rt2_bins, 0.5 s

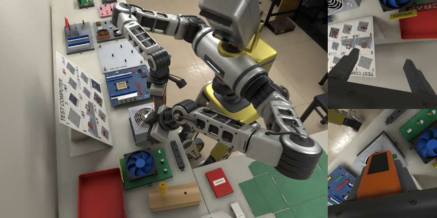R 317 -44 255, 0 0 -100, 66 76 0, 42. L 448 74 288, 47 -45 -76, 69 72 0, 80. Base. Camera 603 490 996, -30 -53 -80, -87 50 -1

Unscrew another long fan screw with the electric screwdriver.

0 128 128 116 128 128 128 181 128 128 128 128 128 128 70 128 128 128
